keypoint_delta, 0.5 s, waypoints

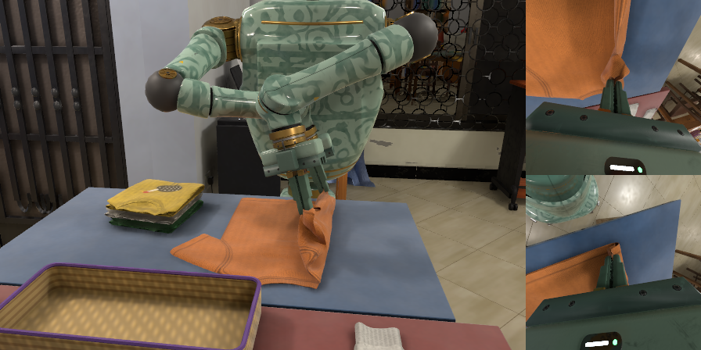R 146 385 1037, 37 93 -5, 92 -37 -14, 2. L 80 334 791, 24 94 -25, 89 -31 -33, 3. Base. Camera 437, 0 32 95, 100 0 0

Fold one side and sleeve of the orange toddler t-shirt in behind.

R479512503521492497511493498 L463524512504494486515494488 B500500500
